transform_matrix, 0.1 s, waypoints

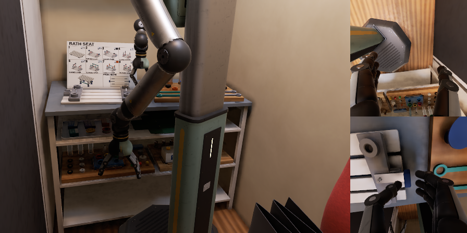R 465 -203 888, -1 -1 -100, -58 -81 1, 29, tips 0 -24 144, 23 23 146, 0 23 146, -23 23 146. L 75 251 671, 0 2 -100, 66 75 1, 126, tips 0 76 145, 23 -74 147, 0 -74 147, -23 -74 147. Base. Camera -729 883 1301, 61 -71 -35, -74 -66 6
right matrix: 0.813 -0.582 -0.010 0.465 -0.582 -0.813 -0.010 -0.203 -0.002 0.013 -1.000 0.888; gripper: 0.029; thumb: 0.000 -0.024 0.144; index: 0.023 0.023 0.146; middle: 0.000 0.023 0.146; ring: -0.023 0.023 0.146
left matrix: -0.748 0.664 -0.003 0.075 0.664 0.748 0.023 0.251 0.018 0.015 -1.000 0.671; gripper: 0.126; thumb: 0.000 0.076 0.145; index: 0.023 -0.074 0.147; middle: 0.000 -0.074 0.147; ring: -0.023 -0.074 0.147
base: 0.000 0.000 0.000

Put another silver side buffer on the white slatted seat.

right matrix: 0.813 -0.582 -0.010 0.449 -0.582 -0.813 -0.021 -0.270 0.004 0.023 -1.000 0.925; gripper: 0.030
left matrix: -0.744 0.669 -0.001 0.074 0.668 0.743 0.020 0.250 0.015 0.014 -1.000 0.672
